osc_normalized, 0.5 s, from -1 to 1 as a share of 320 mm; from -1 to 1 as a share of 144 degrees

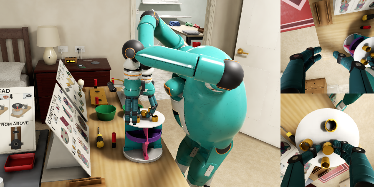R 348 162 1004, -1 1 -100, -79 61 1, 30, tips 0 -25 145, 12 22 146, -12 24 146. L 452 387 1101, 0 -1 -100, -23 -97 1, 29, tips 0 24 146, 12 -23 147, -12 -23 147. Base. Camera 627 1212 1524, -22 -90 -37, -97 23 3

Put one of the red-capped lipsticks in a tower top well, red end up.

[0.000, -0.004, 0.096, 0.000, 0.000, 0.000, 0.57, 0.000, 0.019, -0.004, 0.000, -0.015, 0.000, 0.000, -0.016, -0.003, 0.000, 0.000, 0.000, 0.000, 0.000, 0.000, 0.53, 0.000, 0.000, 0.000, 0.000, 0.000, 0.000, 0.000, 0.000, 0.000, 0.000, 0.000, 0.000]
